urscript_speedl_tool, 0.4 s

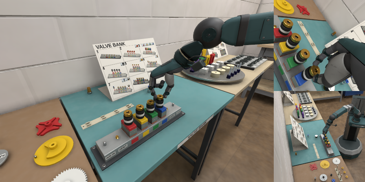R 80 237 405, 0 100 0, -90 0 44, 6, tips 6 32 124, 23 61 125, 6 45 69. Base. Camera 360, -1 47 88, 100 2 0

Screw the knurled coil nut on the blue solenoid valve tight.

speedl(in_tool([0.001, 0.000, 0.000, 0.00, 0.00, 0.00]), a=5)
rq_move(255)
set_thumb([0.008, -0.013, 0.003])
set_index([-0.011, 0.013, 0.005])
set_middle([0.000, 0.000, 0.000])
set_base([0.000, 0.000, 0.000])
